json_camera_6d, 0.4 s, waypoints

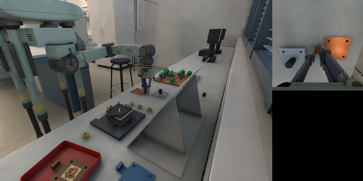R 67 -1 861, 1 91 42, -82 -23 52, 11. Base. Camera 386, -1 -91 -42
{"arm": {"position": [0.067, -0.001, 0.861], "rotation": [-0.573, 0.346, -0.743, -0.820, -0.231, 0.524], "gripper": 0.011}, "base": [0.000, 0.000, 0.000]}

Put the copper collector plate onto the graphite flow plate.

{"arm": {"position": [0.031, -0.040, 0.707], "rotation": [-0.573, 0.347, -0.742, -0.819, -0.233, 0.524], "gripper": 0.000}, "base": [0.000, 0.000, 0.000]}
